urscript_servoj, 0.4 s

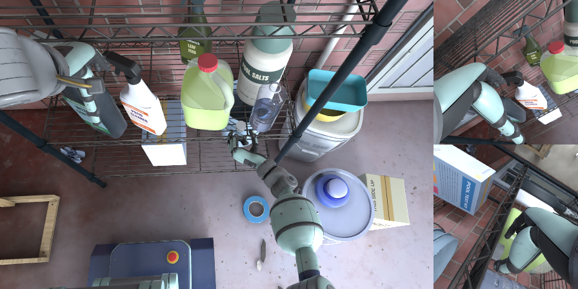R joints 16 38 -28 58 -20 41 -29, 622 -357 17, 99 -2 -13, 2 100 1, 32, tips 15 15 124, 15 79 126, 6 44 74, -10 40 66. L joints 92 13 -76 99 56 -99 78, 550 -41 377, 0 0 -100, -100 0 0, 96, tips 15 12 123, 21 -106 124, 4 -106 125, -13 -107 122. Torso joints 241. Camera 261 -227 793, 38 -6 -92, -6 -100 4
servoj([0.2819, 0.6660, -0.4837, 1.0133, -0.3557, 0.7124, -0.5098]) # right
rq_move(171) # right
set_thumb([0.015, 0.015, 0.124]) # right
set_index([0.015, 0.079, 0.126]) # right
set_middle([0.006, 0.044, 0.074]) # right
set_ring([-0.010, 0.040, 0.066]) # right
servoj([1.6086, 0.2247, -1.3181, 1.7218, 0.9794, -1.7341, 1.3688]) # left
rq_move(0) # left
set_thumb([0.015, 0.012, 0.123]) # left
set_index([0.021, -0.106, 0.124]) # left
set_middle([0.004, -0.106, 0.125]) # left
set_ring([-0.013, -0.107, 0.122]) # left
set_torso([0.241])

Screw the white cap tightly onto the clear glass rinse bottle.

servoj([0.3492, 0.6215, -0.4999, 0.8904, -0.3685, 0.7737, -0.5269]) # right
rq_move(170) # right
set_thumb([0.015, 0.014, 0.124]) # right
set_middle([0.006, 0.044, 0.075]) # right
set_ring([-0.010, 0.040, 0.067]) # right
